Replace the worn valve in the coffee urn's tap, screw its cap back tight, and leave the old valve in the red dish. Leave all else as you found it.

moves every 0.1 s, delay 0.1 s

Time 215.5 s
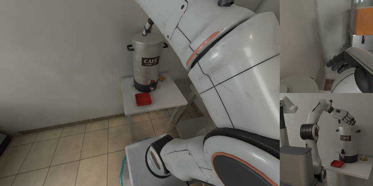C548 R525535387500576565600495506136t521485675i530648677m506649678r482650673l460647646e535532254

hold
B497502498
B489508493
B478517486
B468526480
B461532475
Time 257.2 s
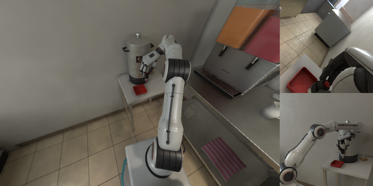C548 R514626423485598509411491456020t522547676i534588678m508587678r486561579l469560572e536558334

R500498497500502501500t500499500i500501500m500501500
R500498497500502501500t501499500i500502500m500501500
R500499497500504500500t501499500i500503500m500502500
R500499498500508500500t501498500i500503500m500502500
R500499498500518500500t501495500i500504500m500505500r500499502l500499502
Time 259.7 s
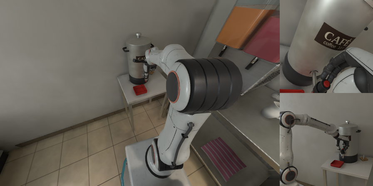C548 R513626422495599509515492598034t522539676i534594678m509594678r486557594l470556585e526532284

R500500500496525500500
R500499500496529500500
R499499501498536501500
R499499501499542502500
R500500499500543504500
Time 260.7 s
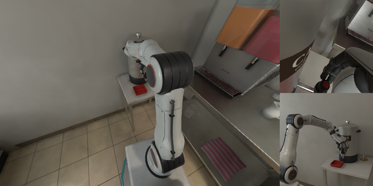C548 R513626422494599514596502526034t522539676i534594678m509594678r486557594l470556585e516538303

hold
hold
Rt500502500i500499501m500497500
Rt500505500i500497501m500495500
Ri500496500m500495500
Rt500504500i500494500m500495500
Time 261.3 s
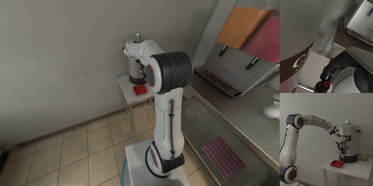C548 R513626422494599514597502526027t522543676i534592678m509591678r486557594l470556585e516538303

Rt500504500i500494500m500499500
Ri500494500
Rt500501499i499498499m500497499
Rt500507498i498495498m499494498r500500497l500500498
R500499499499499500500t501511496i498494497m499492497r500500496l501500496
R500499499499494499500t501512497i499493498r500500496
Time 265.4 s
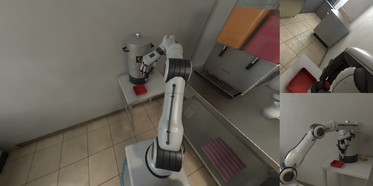C548 R514625422484598510411490456020t521546676i534587678m509588678r486561579l469559573e536557333

hold
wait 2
R500498498t501512497i499493498m499493497
R500498498500501500500t500505499i500497499m500497499
R500498498500502500500t500499500i500501500m500501500
R501498498500502501500t500499500
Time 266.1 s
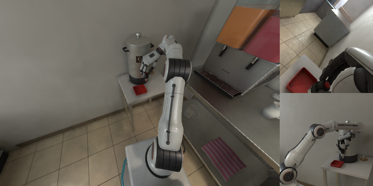C548 R514625422485598509410490457021t521545676i534587678m509588678r486561579l469559573e536557333

R501499498500504501500t500499500i500502500m500502500
R500499498500508500500t500499500i500503500m500502500
R499499498501518500500t501496500i500504500m500504500
R499499498501528500500
R499498497501535500500i500503500r500500501l500500501
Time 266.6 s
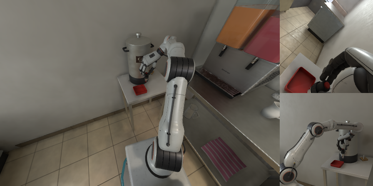C548 R514625422486598511405490472028t521542676i534591678m509591678r486561579l469559573e536552327

R499498497501539500500t500499500r501499502l499500504
R499498496501542500500m500501499r501497508l500497507
R498499497501542500500r500498505l500498504
R498498498501541502500r499498509l502497505
R499498498501540503500t500499500r499499507l502498504
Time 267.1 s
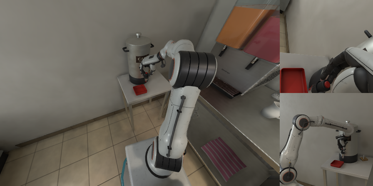C548 R514625422498599516414491550033t522540676i534594678m509594678r486559586l468557578e531535299

R500499498501537505500r500499507l502498504
R499499498500533507500r500500503l501500502
R500499499499529507500l500500502
R501499500499525506500r500500501
R500498500499522504500
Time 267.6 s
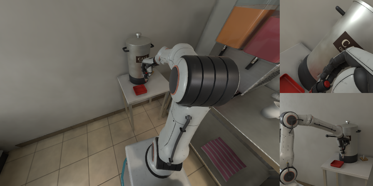C548 R514626422497599514457486589034t522539676i534594678m509595678r486557593l470555583e528532287

R500499500499520503500
R499499500498517503500
R499500499497515502500
R499499500497516501500
R499499500497516501500
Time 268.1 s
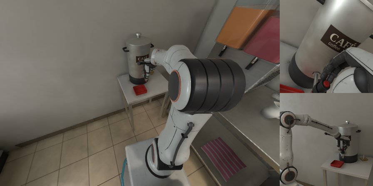C548 R514626421494599511496489599034t522539676i534594678m509595678r486557594l469555584e526532284

R499499500497517500500
R499499500497518500500
R500499500497521500500
R500500500496526500500
R499500501497530500500
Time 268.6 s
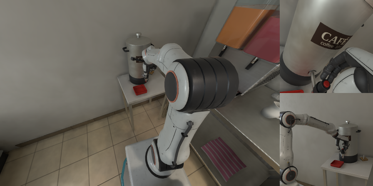C548 R514625422495600507528494596034t522539676i534594678m509595678r486557594l469555584e525532286

R499499501498537501500
R500499500499542503500
R500500499500543504500
R500501499501540505500
R500501498502529504500
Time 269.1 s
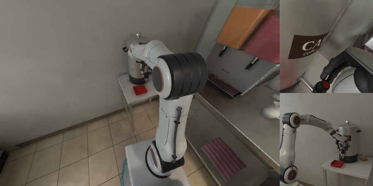C548 R514625422495599509584499554034t522539676i534594678m509595678r486557594l469555584e519535297

R500500498502517502500
R500500498500508501500
hold
hold
hold
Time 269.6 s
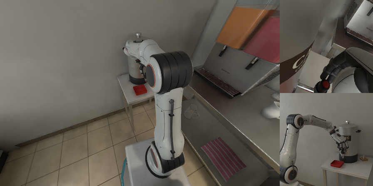C548 R513625422494599513597502526034t522539676i534594678m509595678r486557594l469555584e516538303

Rt500502501i500496500m500497501
Rt500504501i500494500m500496501
Rt500504500m500495500
Rt500506500i500499500m500494500
Rt500506500m500494500
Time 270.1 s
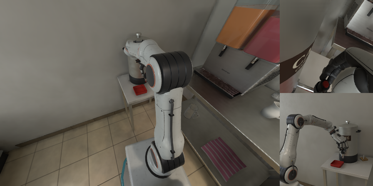C548 R513625422494599513597502526026t522543677i534590679m509590678r486557594l469555584e516538304

R500499499m500499500
Rt500503499i499495499m500497498r500500499
Rt500510497i499492498m499494497r500500496l501501497
Rt501515495i498489497m499490496l501501496
Rt501516495r500500496l502501496
R500499499500499500500t502517495i498489497m500490496r500500496l501501496
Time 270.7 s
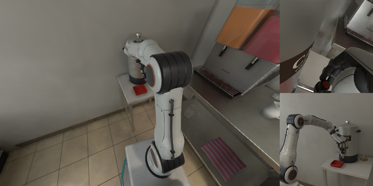C548 R513625422494599513597502526022t521546677i534589678m509588678r486557591l470556582e516538304

R500499499499493499500r500500496
R500499499498486497500r500501496l500501497
R500498500497473496500r500501496l500501497
R500498500497462495500
R500498499499456496500t500516495r500501496l500501497
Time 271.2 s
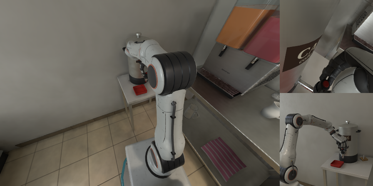C548 R513626422496600507584500554020t522546677i534589678m509587678r486558585l470558576e519535297

R500498499501455497500
R500498498503461498500r499501497l500501498
R500498498505467499500
R500498498505473500500r499502498l500501499
R500498498505478500500
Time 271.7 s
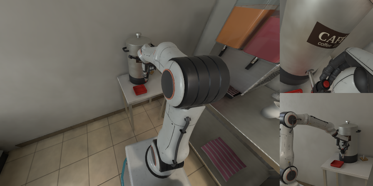C548 R513626422497600506531496595020t521547676i534589678m509588678r486559581l469559573e524532287

R501498498505481500500
R501498498505483500500
R500498499504484499500
R500498499504485498500
R500498499504484498500
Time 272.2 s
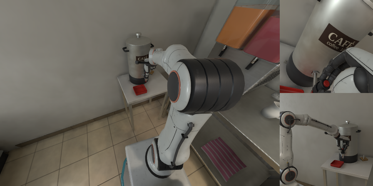C548 R514626422496599511495489599020t521547676i534589679m509589679r485560580l469560572e526532284

R500497499504483497500
R500498499503481496500
R499498499503478495500
R499498499503475494500
R499498499503472494500
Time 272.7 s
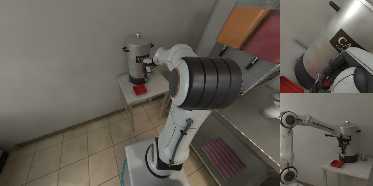C548 R514625422499599515456486589020t521547676i534589679m509589679r485560580l469560572e528532288

R500498499503468494500
R500498499502464495500
R501498499501461496500
R502498499501459499500
R503499501501458500500
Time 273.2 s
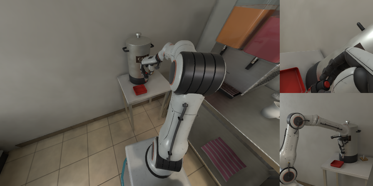C548 R514625422499598518413490549020t521546676i534588678m509588678r485560580l469560572e531536300

R503501502499459500500
R502501502498461500500
R502500501499464500500
R501497501499471500500
R500491501498480500500
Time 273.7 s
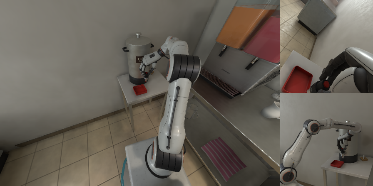C548 R514624422486598514405490470020t522546676i534588678m509587678r485560580l469560572e536553328

R500485500498488499500
R500479499499495499500
R501479499
R501484499
R501491499
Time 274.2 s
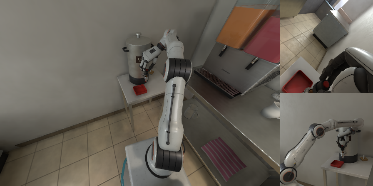C548 R514615422484598510411490456020t522546676i534588678m509587678r485560580l469560572e536557333

hold
hold
hold
R503500495500502499500
R508501491499505499500
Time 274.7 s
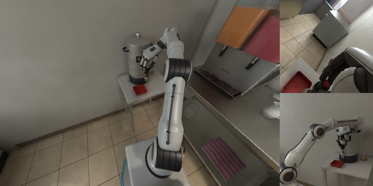C548 R514614422484598510410490457020t522546676i534588678m509587678r485560580l469560572e536557333

R516502484498511499500
R523505478498516498500
R529510475498523497500
R531518478497528498500
R529530487496532499500
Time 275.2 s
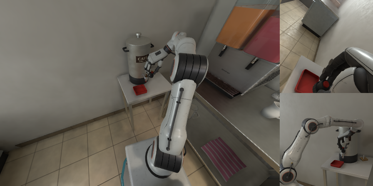C548 R528619411492599509401492492020t522546676i534588678m509587678r485560580l469560572e539543315

R526542497496534499500t499516495m500492497r500501499
R520548509496532499500
R513550519497529499500
R504548530498524499500
R497545536499518500500
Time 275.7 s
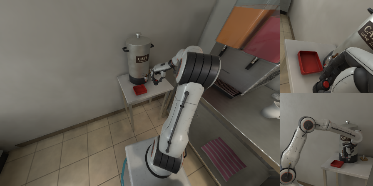C548 R537645418496600502413495548020t521546676i534588678m509587678r486561579l469560572e541543314

R492537536501512500500
R491532531501508499500
R493521520502505499500
R496514510
R498507504
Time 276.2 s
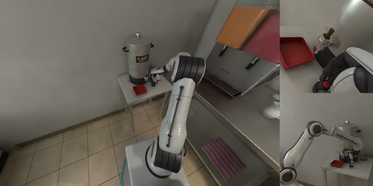C548 R535660431496600501421496561020t521546676i534588678m509587678r486561579l469560572e542551324

R498504501
R499501500501500500500
hold
hold
R499499499
Rt500513497i499492498m500494498
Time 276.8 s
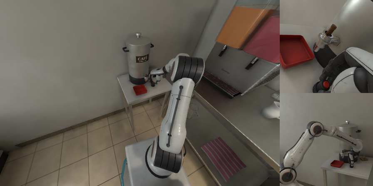C548 R534662432496600503421495561020t521546676i534588678m509587678r486561579l469560572e542551325

R500499499500499500500t500504499i500497499m500498499
Rt500499500i500501500m500501500
R500499499500498500500t500499500i499502500
R499498499t500499500i499502500m500502500
R500495499500501500500t500498500i500502500m500502500
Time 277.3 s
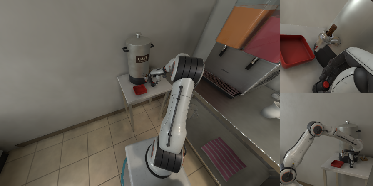C548 R534662432496600502420496559024t521543677i534589678m509588678r486561579l469560572e542552326

R500489499500502500500t500495500i500506500m500506500r500499502l500499502
R501481497t500491500i500509500m500509500l500500504
R502475494t500493500i500507500r500497508l500498505
R503472492t500496500r500498505l501497508
R503473490r500496506
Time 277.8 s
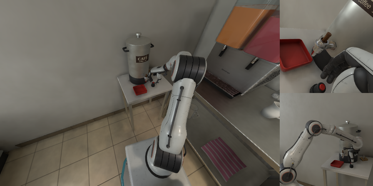C548 R535655431496600503420495560041t521535677i534598678m509597678r486559583l468559576e541549322

R503480491r500498505l501500504
R503487493l501500502
Rr500500503l501500502
Rr500501502
Rr500501502l501499502
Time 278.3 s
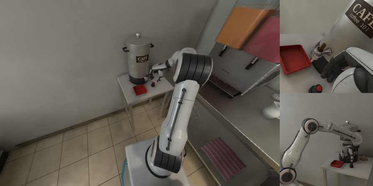C548 R536646427496600503421495561043t521534677i534599678m509598678r486556591l469556583e540545317

Rr500501502
hold
hold
R500498499
hold
hold
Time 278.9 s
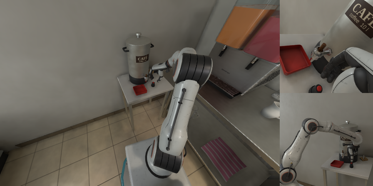C548 R536646427496600502420496560043t521534677i534599678m509598678r486557593l470555585e540545317

hold
Rt500499500i499502500m500499499
Rt500489502i498514503m499487492
Rt500471503i495529503m498469468
Rt500458500i491540499m499469448
Rt501465497i491533495m499482444
Rt501477496i493522495m501493462
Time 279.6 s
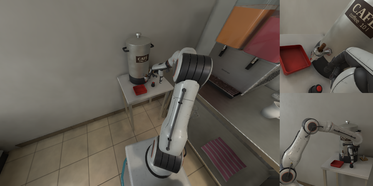C548 R536646427496600502420496560086t521494678i526639679m507564625r486557593l470555585e540545317

Rt500490497m501498482
Ri498503499m501498492
hold
Rt500504501i499495501
R499498499500502501500t500510501i500487502
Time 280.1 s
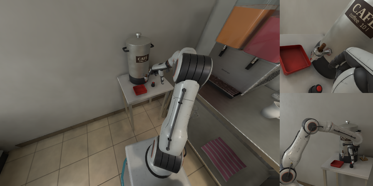C548 R536646427496600502420496560098t521486675i522647676m509562605r486557593l470555585e540545317

R499497498500505503500t500514501i500483501
R500495496499511506500t500513500i500486500
R500493493499516510500t500512500i500488500
R499491491498522514500t500513500i500487500
R499489490497528518500t500514500i500486500
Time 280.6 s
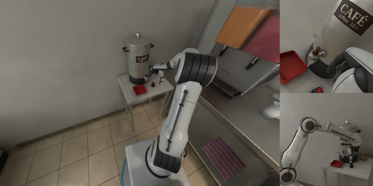C548 R535643426485599503435488575069t521504676i522626678m509562605r486557593l470555585e540543314

R498486488495534522500t500512500i500487496
R497485485494539525500t501510499i500488487
R494485484493539525500t500509494i501487480
R491486485493537524500t500510486i502489484
R488488489494531520500t500509483i501497491
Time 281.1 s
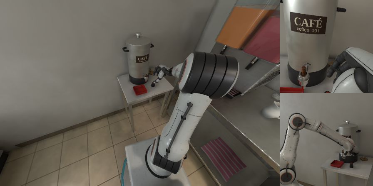C548 R530634419446582519513486598035t522525671i523601659m509562605r486557593l470555585e535534293

R485490493494525517500t500503492i501498498
R485492497495518512500t501505491
R486494499497512508500t501505494i500498500
R488496501499507504500t501504494
R491498502499503502500t501502498
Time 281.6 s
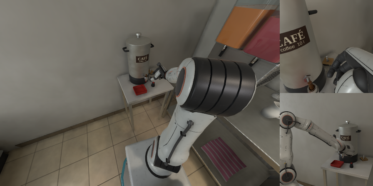C548 R523630419437571532545499590026t523533655i524599657m509562605r486557593l470555585e530532284

R494499502t500499502i500497499l500500499
Rt500497502i500500499l500501500
Rt500501500i500501500l500501500
Rl501500500
Rt500500499i500500501
R499500500t501504499i501495500
R496501501t501506499
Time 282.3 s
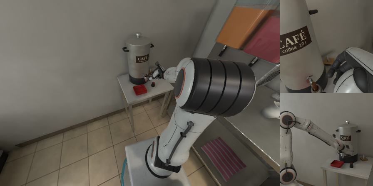C548 R521630420437571532546500589025t523533655i524598657m509562605r486557594l470556585e530532283

R491502503i501495500
R487503505i500495500
R485503506t500502500i500495500
R485504507i500495500
R488502505501499499500t500502500i500495500
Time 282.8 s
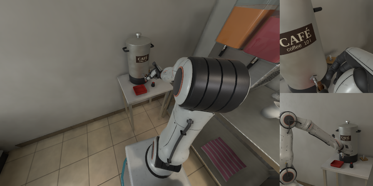C548 R515632422437571532546500589014t524540654i525590656m509562605r486557594l470556585e529532286

R493501503t500503500i500495500
R497500501t500504500i501495500m500500501
Rt500504500i501495500
Rt500504500i501495500
Rt500504500i500495500
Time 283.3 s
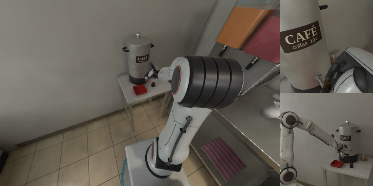C548 R512633424437571532545499589007t524544654i526584657m509561605r486557594l470556585e529532287

Rt500504500i500495500
Rt500504500i500495500
Rt500504500i501494500
Rt500500499i500498498m500501500
R500499500t501502498i501496497m500500497r500501497l500500497
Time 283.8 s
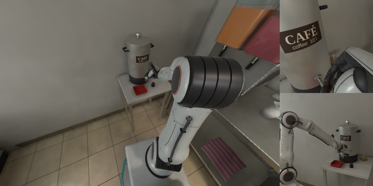C548 R512633424437571532545499589000t524549655i526579658m509561605r486557594l470556585e529532287

R500496500t501504498m500499495r500500496l501500496
R500490499t501505498i501495498m500500495r500500496
R497481496m500500495r500500496l501501496
R492473493499498499500m500500495r500500496
R485472487499496498500m500500496r500501496l501501497
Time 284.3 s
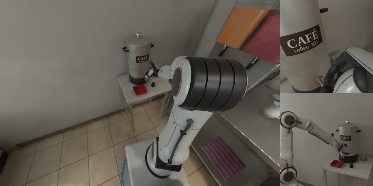C548 R511627423437571532545499589000t524549654i526578657m509562599r486557588l470556579e528531282

R478478480499494498500m500500496r500501496l500501497
R473494476499493497500m500500496r500501496l500501497
R471513474498493497500
R472529476498493498500m500501496r499501496l500501497
R478538481499494498500
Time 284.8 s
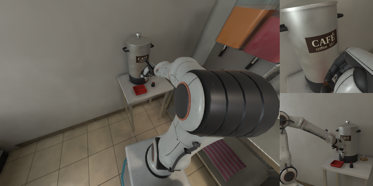C548 R498624411438575524535499594000t525549654i526578657m509561593r486558583l470558575e527531273

R485544487499495498500
R491546492499496498500m500502498r500502499l500501499
R495544495
R498538497500498499500
R499528498r499502499
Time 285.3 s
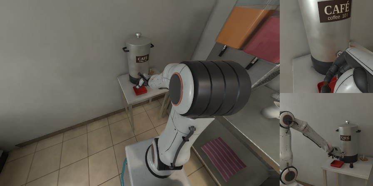C548 R492646406439577518528500596001t525549654i526578657m509564589r486560580l469559573e527531283

R500518499
R501508499
R501502499
hold
hold
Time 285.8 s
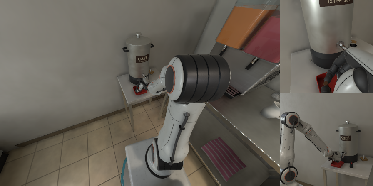C548 R492655405440578518527499596001t525549654i526578657m509564589r485561579l469560572e526533291

R500502500
R500506500
R500511499
R500514499
R500514499
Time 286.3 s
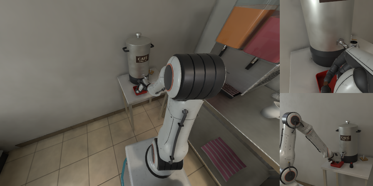C548 R491659405440578517527499596001t525549654i526578657m509564589r485561579l469560572e526533293

R501512500
R501509499
R500503500
hold
hold
